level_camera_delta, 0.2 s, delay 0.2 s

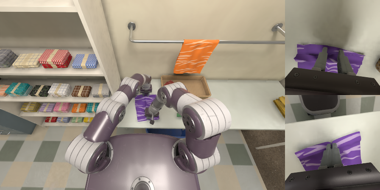R 45 857 338, -22 98 -1, -98 -22 -5, 3. L 29 854 548, 2 100 5, 100 -2 5, 30. Base. Head 0 57. Camera 877, 0 84 54, 100 0 0

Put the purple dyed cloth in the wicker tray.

R500500500500500500501 L500510501500500500500
